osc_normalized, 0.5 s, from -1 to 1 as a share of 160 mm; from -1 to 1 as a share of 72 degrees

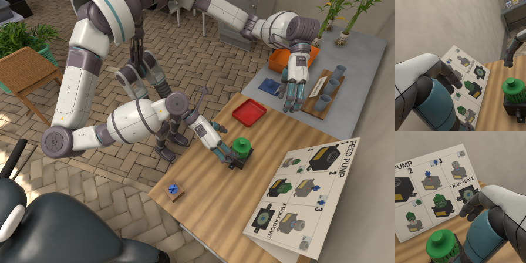R 669 -235 1008, 46 50 -74, 73 -68 0, 100, tips 21 -3 154, 30 116 154, 6 118 154. L 773 -13 1112, 10 -29 -95, -52 80 -30, 78, tips 21 -9 153, 30 -107 155, 6 -107 154. Base. Camera 820 -619 1674, -35 44 -82, 81 58 -3

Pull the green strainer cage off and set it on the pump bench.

[0.184, 0.213, -0.245, 0.000, 0.000, 0.008, -0.38, 0.001, 0.053, -0.003, -0.001, -0.071, 0.000, 0.001, -0.054, 0.000, 0.021, 0.033, -0.349, -0.091, 0.077, -0.151, -0.31, 0.000, 0.000, 0.000, 0.000, 0.000, 0.000, 0.000, 0.000, 0.000, 0.000, 0.000, 0.000]
